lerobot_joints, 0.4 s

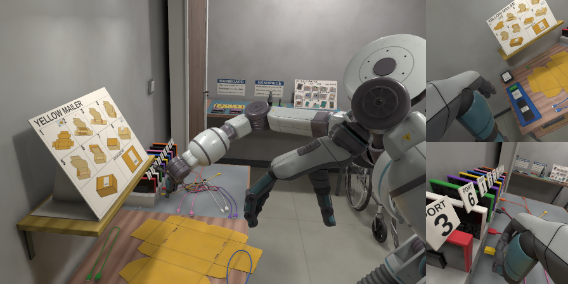R joints 116 39 -114 77 -123 83 -28, 883 -394 20, 32 -2 -95, -12 -99 -2, 0, tips 24 53 134, 27 68 136, 9 55 79. L joints 25 83 51 130 92 -101 35, 456 449 480, 0 0 -100, -100 0 0, 119, tips 21 14 152, 30 -130 154, 6 -130 154. Torso joints 420. Base. Camera 566 998 825, 7 -94 -35, -100 -8 2
{"right_j1.pos": 116.0, "right_j2.pos": 39.1, "right_j3.pos": -113.6, "right_j4.pos": 76.9, "right_j5.pos": -123.0, "right_j6.pos": 83.1, "right_j7.pos": -28.5, "right_grip.pos": 0, "right_thumb_x.pos": 24.4, "right_thumb_y.pos": 53.4, "right_thumb_z.pos": 133.6, "right_index_x.pos": 27.3, "right_index_y.pos": 68.4, "right_index_z.pos": 135.7, "right_middle_x.pos": 8.7, "right_middle_y.pos": 55.4, "right_middle_z.pos": 78.6, "left_j1.pos": 24.8, "left_j2.pos": 82.6, "left_j3.pos": 51.1, "left_j4.pos": 130.3, "left_j5.pos": 92.0, "left_j6.pos": -101.4, "left_j7.pos": 35.3, "left_grip.pos": 100, "left_thumb_x.pos": 21.4, "left_thumb_y.pos": 13.5, "left_thumb_z.pos": 151.9, "left_index_x.pos": 29.9, "left_index_y.pos": -129.6, "left_index_z.pos": 153.6, "left_middle_x.pos": 5.8, "left_middle_y.pos": -130.1, "left_middle_z.pos": 154.5, "t1.pos": 420.3, "forward.pos": 0.0, "left.pos": 0.0, "turn_left.pos": 0.0}

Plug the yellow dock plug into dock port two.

{"right_j1.pos": 116.2, "right_j2.pos": 39.7, "right_j3.pos": -113.6, "right_j4.pos": 78.4, "right_j5.pos": -123.4, "right_j6.pos": 83.6, "right_j7.pos": -27.7, "right_grip.pos": 0, "right_thumb_x.pos": 29.3, "right_thumb_y.pos": 77.9, "right_thumb_z.pos": 116.0, "right_index_x.pos": 33.2, "right_index_y.pos": 44.4, "right_index_z.pos": 119.0, "right_middle_x.pos": 8.7, "right_middle_y.pos": 55.4, "right_middle_z.pos": 78.7, "left_j1.pos": 24.8, "left_j2.pos": 82.5, "left_j3.pos": 51.2, "left_j4.pos": 130.4, "left_j5.pos": 92.1, "left_j6.pos": -101.5, "left_j7.pos": 35.3, "left_grip.pos": 100, "left_thumb_x.pos": 21.4, "left_thumb_y.pos": 13.5, "left_thumb_z.pos": 151.9, "left_index_x.pos": 29.9, "left_index_y.pos": -129.6, "left_index_z.pos": 153.6, "left_middle_x.pos": 5.8, "left_middle_y.pos": -130.1, "left_middle_z.pos": 154.5, "t1.pos": 420.4, "forward.pos": 0.4, "left.pos": 0.0, "turn_left.pos": 0.1}
